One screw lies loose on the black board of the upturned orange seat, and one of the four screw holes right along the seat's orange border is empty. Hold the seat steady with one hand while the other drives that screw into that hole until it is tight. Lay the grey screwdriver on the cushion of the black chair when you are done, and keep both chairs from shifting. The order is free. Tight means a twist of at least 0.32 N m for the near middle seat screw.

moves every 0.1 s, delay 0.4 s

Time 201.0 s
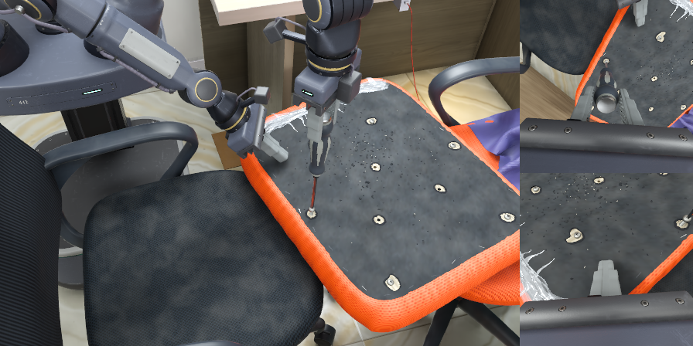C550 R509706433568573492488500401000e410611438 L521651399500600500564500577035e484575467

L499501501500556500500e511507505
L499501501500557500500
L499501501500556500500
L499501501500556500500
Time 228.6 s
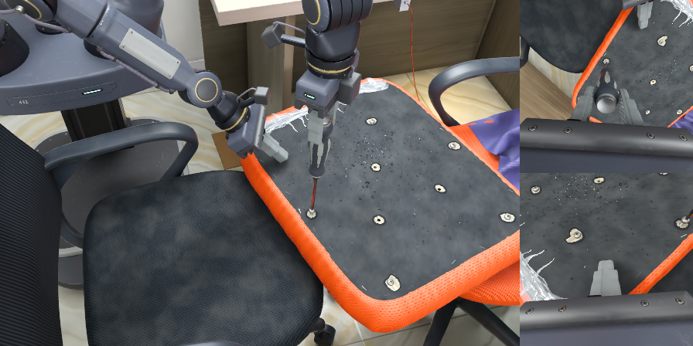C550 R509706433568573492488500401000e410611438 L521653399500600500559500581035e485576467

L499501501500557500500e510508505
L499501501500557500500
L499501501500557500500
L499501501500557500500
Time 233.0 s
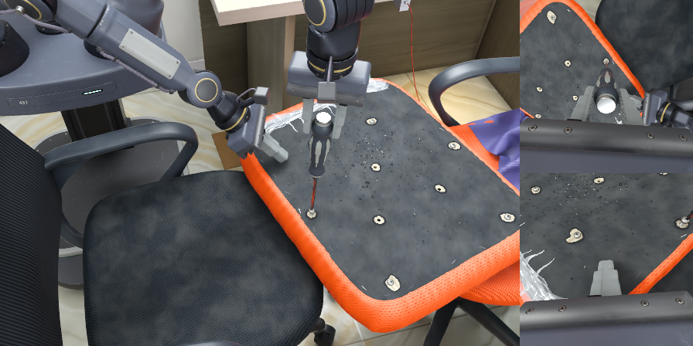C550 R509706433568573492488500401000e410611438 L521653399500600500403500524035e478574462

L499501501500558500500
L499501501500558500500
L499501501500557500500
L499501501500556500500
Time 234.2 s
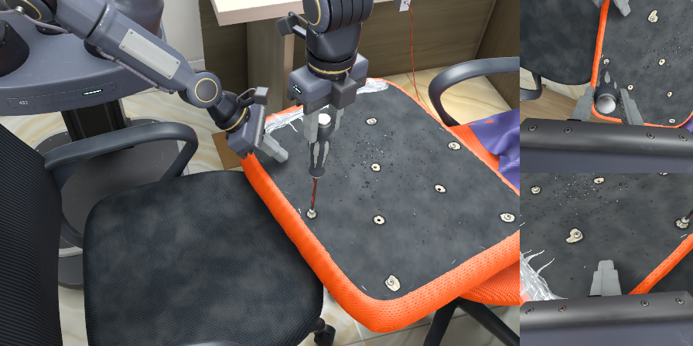C550 R509706433568573492488500401000e410611438 L521653399500600500586500550035e487577468

L499501501500557499500
L499501501500558500500
L500501501500558500500
L499501501499558500500
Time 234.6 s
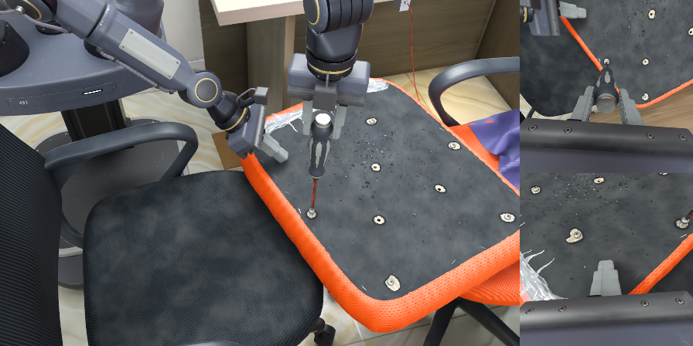C550 R509706433568573492488500401000e410611438 L521653399500600500596500473035e491579470

L499501501499557500500
L499501501499557499500e510508504
L499500500500553499500
L499495500500528500500
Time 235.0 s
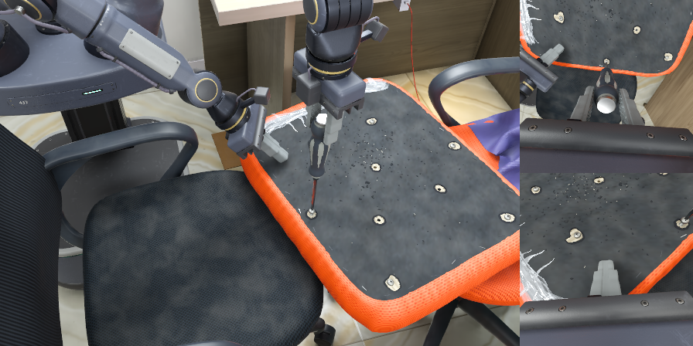C550 R509706433568573492488500401000e410611438 L521653399500600500545501411035e493581471

L499490501500497500500
L499490501499468500500
L499494501499451500500
L499498500500444500500
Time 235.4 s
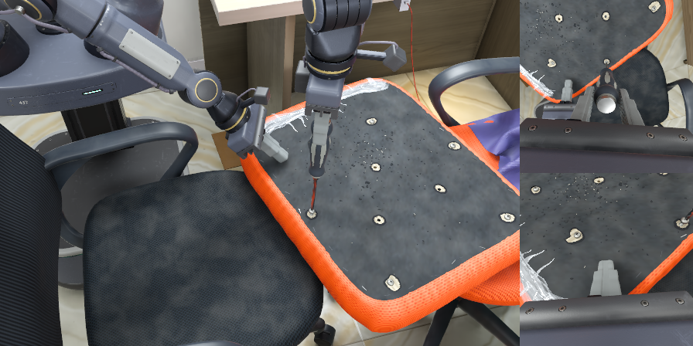C550 R509706433568573492488500401000e410611438 L521653399500600500473501404035e496584473

L499498501501442500500
L499498500500442500500
L499498501500442500500
L499499501500442500500e496498497
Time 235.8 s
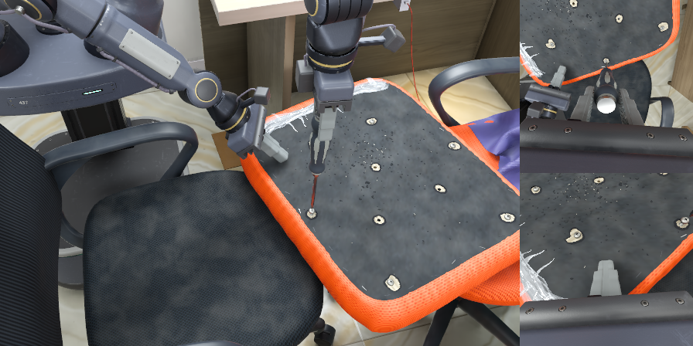C550 R509706433568573492488500401000e410611438 L521651400500600500522500402035e494582473

L499499501500442500500
L499499501500441500500
L498498500500441500500
L499498500500442500500
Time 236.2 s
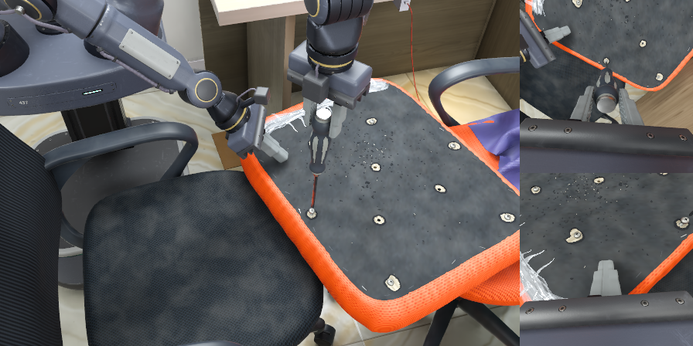C550 R509706433568573492488500401000e410611438 L521650400500600500586500450035e491579471

L499498501500443500500
L499498501500442500500
L499499501500443500500
L499499500500443500500
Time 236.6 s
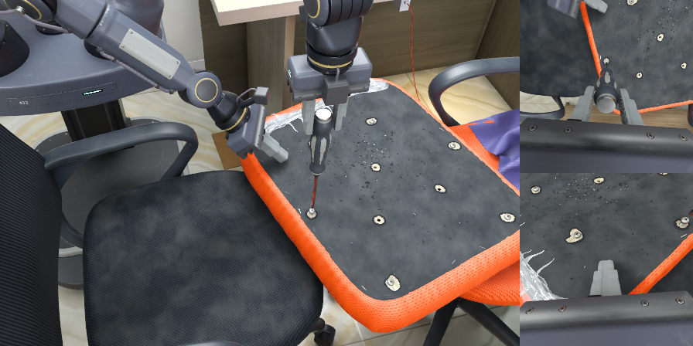C550 R509706433568573492488500401000e410611438 L521650399500600500595500531035e489578470

L499499500500443500500
L499498500500442500500e496499496
L499498501500441500500
L499499501500442500500
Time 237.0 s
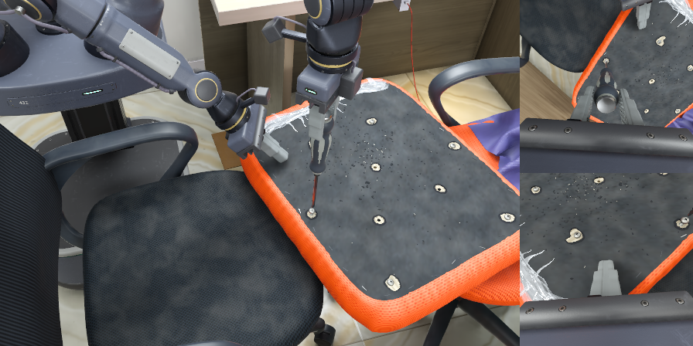C550 R509706433568573492488500401000e410611438 L521650400500600500541500591035e485576468

L499499501500443500500
L498499501500443500500
L498498501500446499500
L499498501500465499500
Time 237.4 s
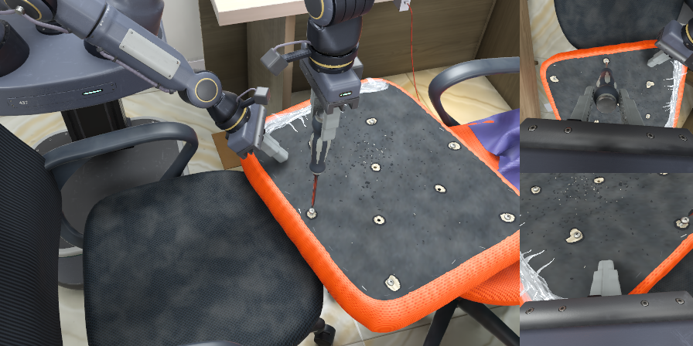C550 R509706433568573492488500401000e410611438 L521650399500600500459500591035e483575466

L499498500500486500500
hold
hold
L499504501500492500500
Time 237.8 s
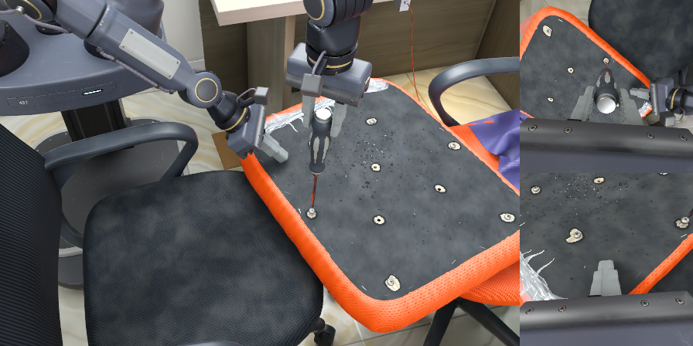C550 R509706433568573492488500401000e410611438 L521650400500600500407500537035e479574464

L499509501500489500500
L499508501500511499500
L499502501500538499500
L499501501500554500500
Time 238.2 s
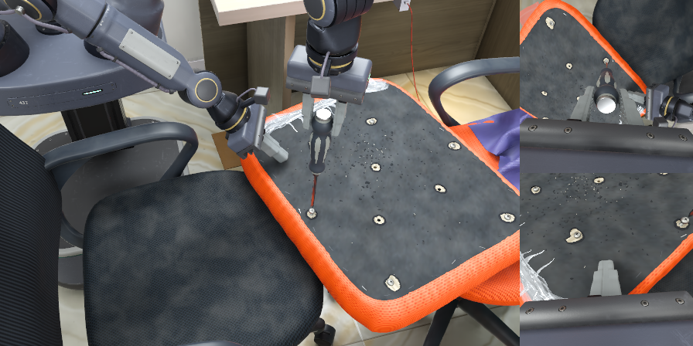C550 R509706433568573492488500401000e410611438 L521650399500600500405500531035e479574463

L500501501500556500500
L500501501500557500500e512505506
L499501501500557500500
L499501501500558500500
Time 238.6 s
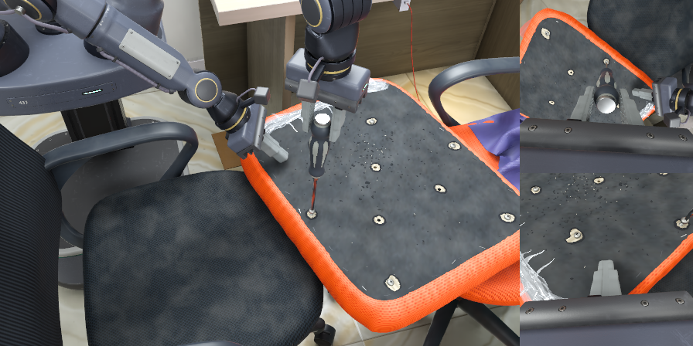C550 R509706433568573492488500401000e410611438 L521653399500600500416500555035e479574463

L499501501500558500500
L499501501500558500500
L499501501500558500500
L499501501500556500500
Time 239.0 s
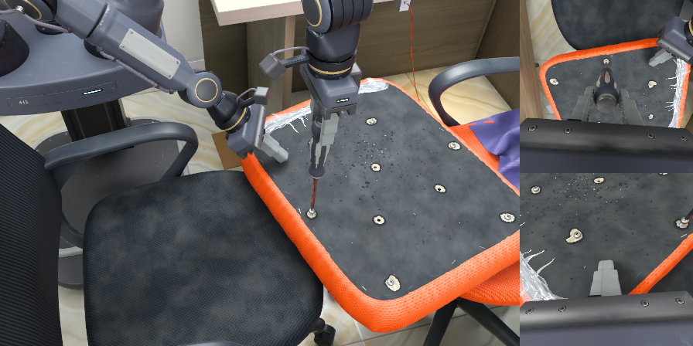C550 R509706433568573492488500401000e410611438 L521653399500600500482500598035e483575466

L499501501500558500500
L499501501500557500500
L499501501500557500500e511507505
L499501501500558500500
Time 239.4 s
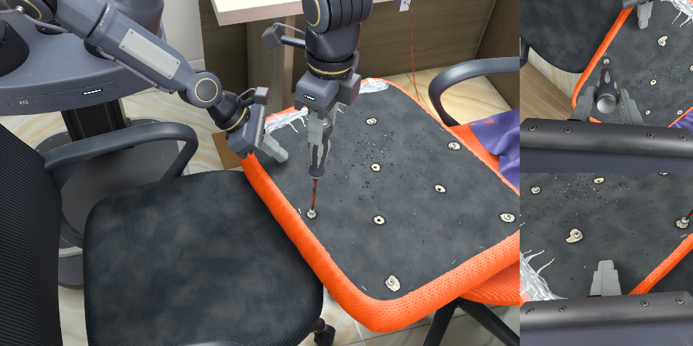C550 R509706433568573492488500401000e410611438 L521653399500600500559500580035e486577467

L500501501500557500500
L499501501500557500500
L499501501500557500500
L499501501499557499500
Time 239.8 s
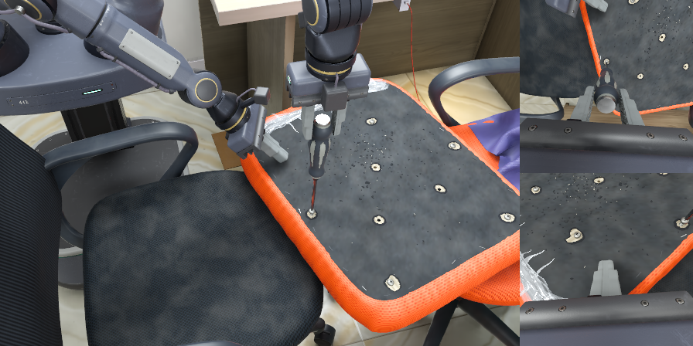C550 R509706433568573492488500401000e410611438 L521653399500600500599500512035e489578469

L500501501499558500500
L500501501500557500500
L499501501500557499500e509509504
L499501501499557499500
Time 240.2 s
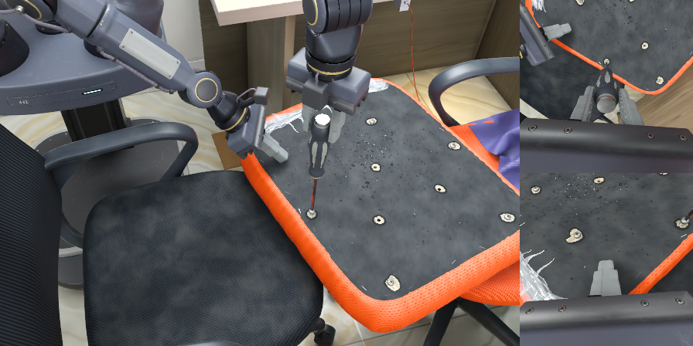C550 R509706433568573492488500401000e410611438 L521653399500600500577500436035e492580471

L499500501499553500500
L500495500500526500500
L499490500500496500500
L499490501500468500500
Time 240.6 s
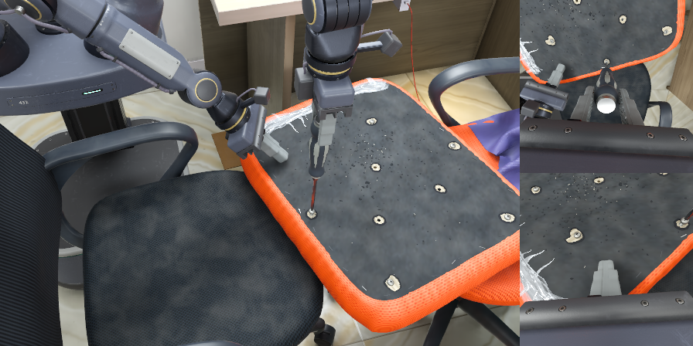C550 R509706433568573492488500401000e410611438 L521653399500600500507500400035e495583472

L499494501499451500500
L499498501500445500500
L499499501500443500500
L499498500500443500500
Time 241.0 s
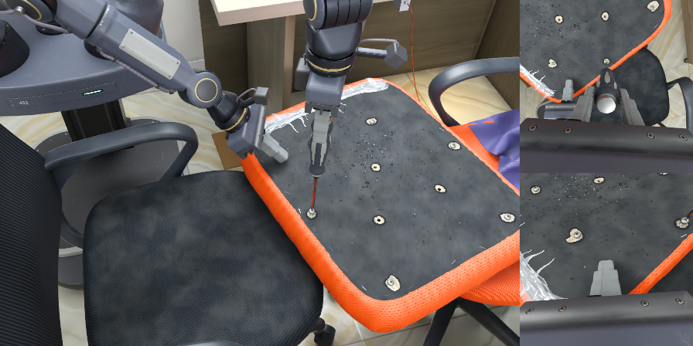C550 R509706433568573492488500401000e410611438 L521651399500600500484500401035e496584473

L499498500500441500500e496497497
L499498501500441500500
L499499501500442500500
L499499501500443500500
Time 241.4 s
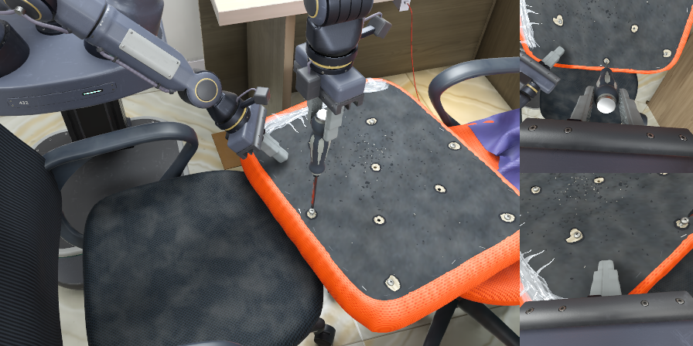C550 R509706433568573492488500401000e410611438 L521651400500600500559500419035e493581472

L499499500500442500500
L499498501500442500500
L499498501500443500500
L499498501500443500500
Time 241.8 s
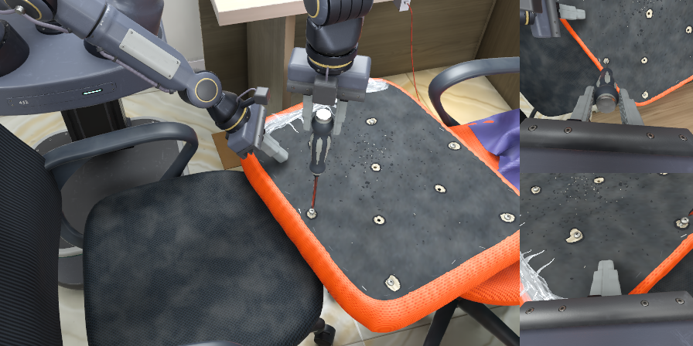C550 R509706433568573492488500401000e410611438 L521651400500600500598500480035e491579471

L499499500500442500500
L499498500500441500500e495499496
L499498501500441500500
L499499501500443500500
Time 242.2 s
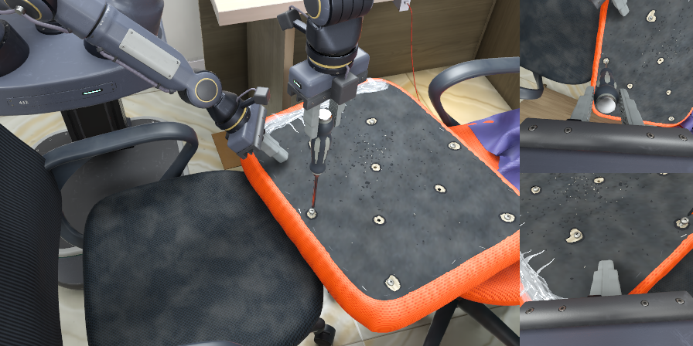C550 R509706433568573492488500401000e410611438 L521651400500600500575500566035e487577469

L498499500500443500500
L499499501500442500500
L499498501500442500500
L499498501500442500500
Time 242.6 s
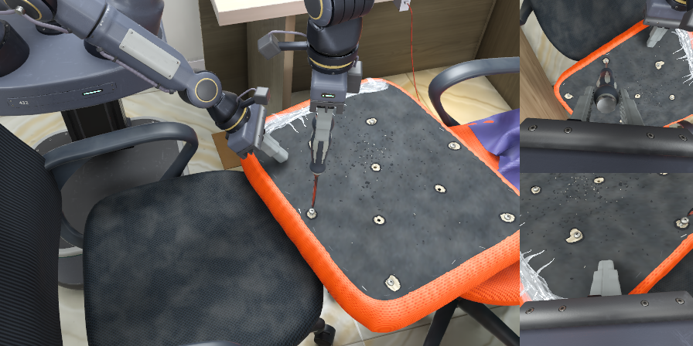C550 R509706433568573492488500401000e410611438 L521651400500600500500500600035e485576467

L499499500500446499500
L499499501500465499500
L499498501500487500500
L499498501
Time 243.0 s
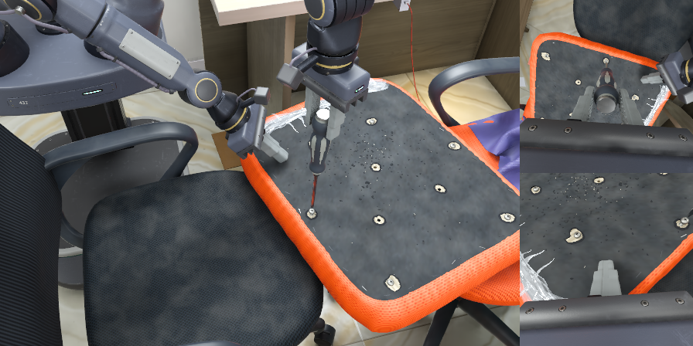C550 R509706433568573492488500401000e410611438 L521651400500600500427500568035e481574465

hold
L498499500500500500500
hold
L499501500500495500500
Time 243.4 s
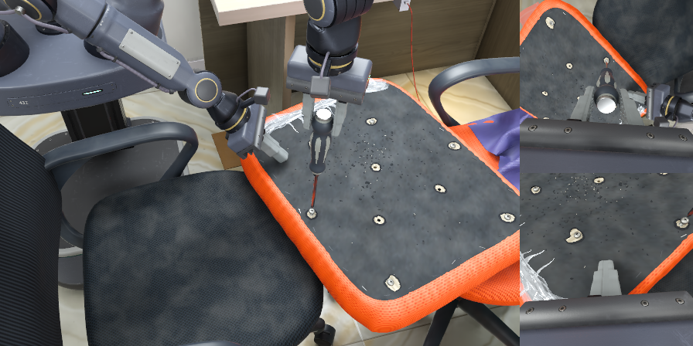C550 R509706433568573492488500401000e410611438 L521651400500600500405500533035e479574463

L499507501500488500500
L499508501500499499500
L499504501500526499500e507503503
L499501501500547500500
L500501501500556500500
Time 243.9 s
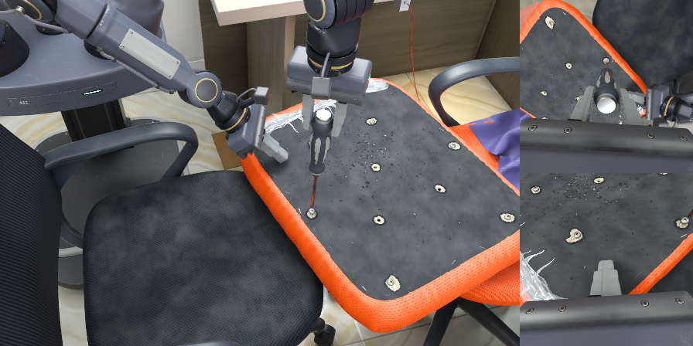C550 R509706433568573492488500401000e410611438 L521651399500600500405500530035e479574463

L499501501500556500500
L499501501500557500500
L499501501500558500500
L499501501500556500500
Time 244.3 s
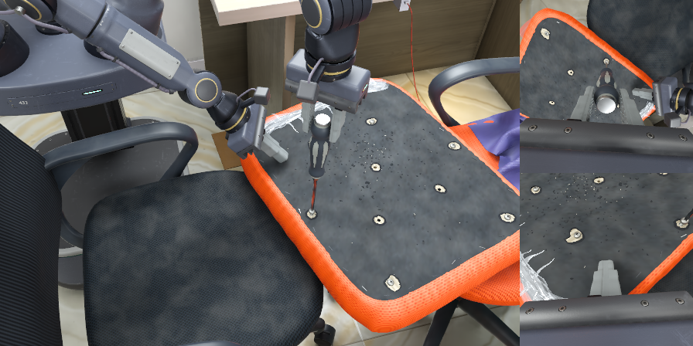C550 R509706433568573492488500401000e410611438 L521653399500600500412500547035e481575464

L499501501500557500500
L499501501500558500500
L499501501500557500500e511506506
L499501501500557500500
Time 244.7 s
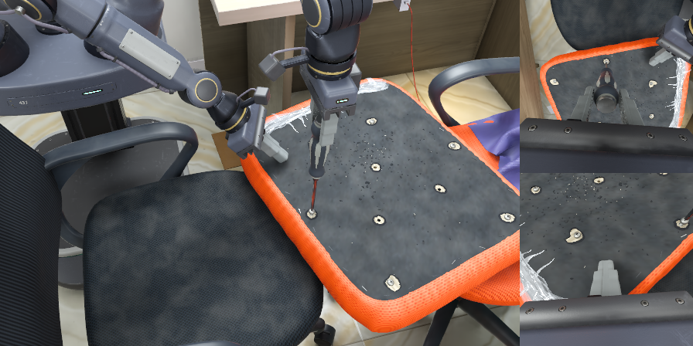C550 R509706433568573492488500401000e410611438 L521653399500600500483500599035e484576466

L499501501500557500500
L499501501500556500500
L499501501500557500500
L500501501500558500500
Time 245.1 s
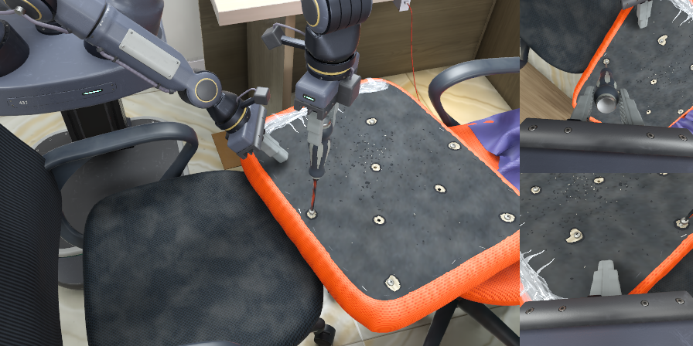C550 R509706433568573492488500401000e410611438 L521653399500600500560500580035e487577468

L499501501500557500500
L499501501500556500500
L499501501500556499500e510508505
L500501501500557500500
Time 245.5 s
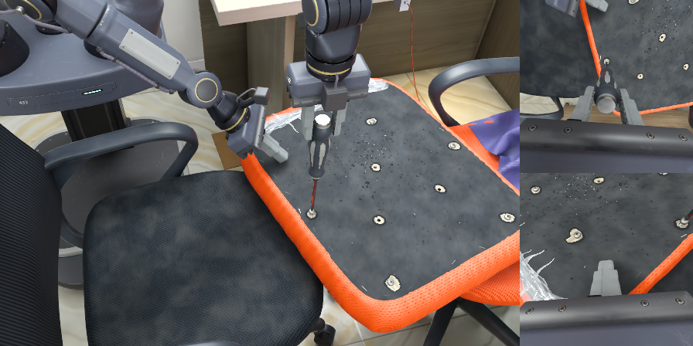C550 R509706433568573492488500401000e410611438 L521653399500600500599500512035e490579470

L500501501499558500500
L499501501499557500500
L499501501499557499500
L499501500500557500500
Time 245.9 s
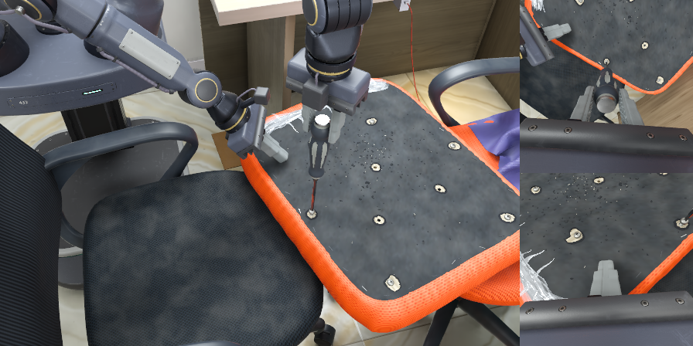C550 R509706433568573492488500401000e410611438 L521653399500600500577500437035e493581471

L499497500500541500500
L499492501499511500500
L499489501499481500500
L499492501500458500500
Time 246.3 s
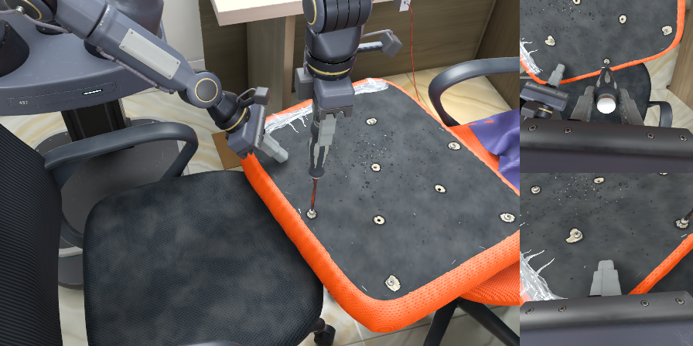C550 R509706433568573492488500401000e410611438 L521653400500600500507500400035e496584473

L499497500500446500500
L499499500500443500500e496497497
L499499501500443500500
L499498501500443500500
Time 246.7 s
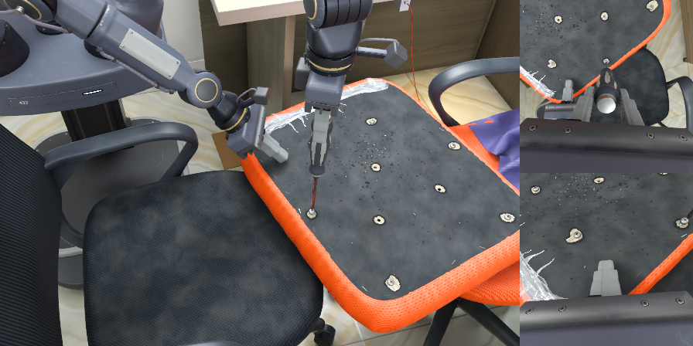C550 R509706433568573492488500401000e410611438 L521651399500600500484500401035e496583474

L499498501500442500500
L499498501500442500500
L499499501500442500500
L499499500500441500500
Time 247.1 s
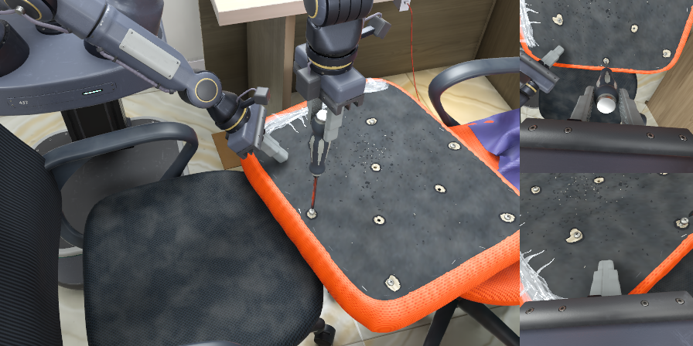C550 R509706433568573492488500401000e410611438 L521651399500600500559500419035e494581472

L498498500500441500500
L499498501500443500500
L499498501500443500500e496499497
L499499501500442500500
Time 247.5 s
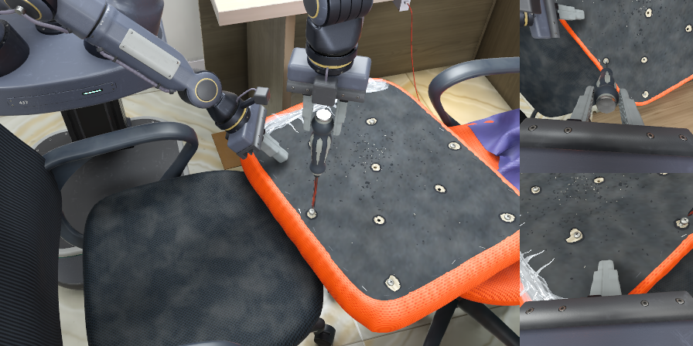C550 R509706433568573492488500401000e410611438 L521651400500600500599500489035e490579471

L499499501500442500500
L499498500500442500500
L499498500500442500500
L499498501499442500500
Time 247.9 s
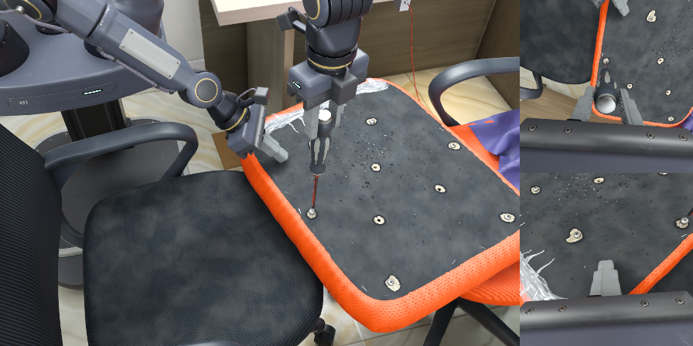C550 R509706433568573492488500401000e410611438 L521651399500600500575500567035e487577469

L499499501499442500500
L499499501500443500500
L499499500500442500500
L499498500500442500500e495499495
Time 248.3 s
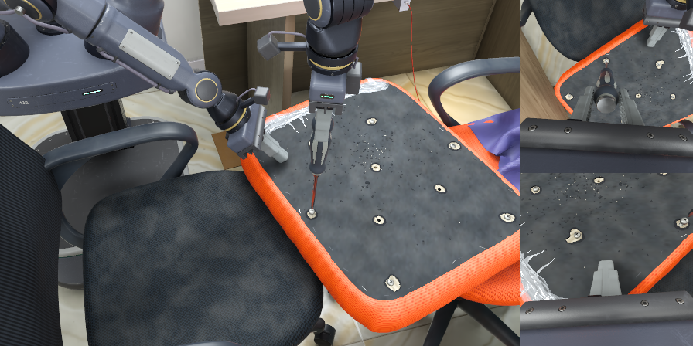C550 R509706433568573492488500401000e410611438 L521651399500600500501500600035e484576467

L499498501500454500500
L499499501500476500500
hold
hold
